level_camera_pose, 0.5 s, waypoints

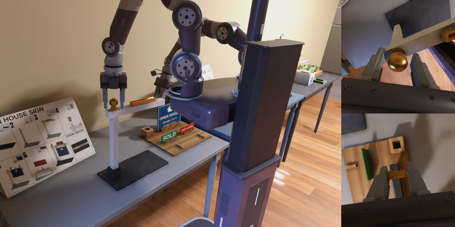R -38 544 1408, -27 91 -33, -72 3 69, 36. L -193 398 954, -1 100 -1, 98 1 21, 50. Base. Camera 746, 2 40 91, 100 -6 0
R491636602473591467428503569036 L452599488499600499598501521050 B500500500

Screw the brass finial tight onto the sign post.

R491637602473591468428503569025 L452599489499600499543501590010
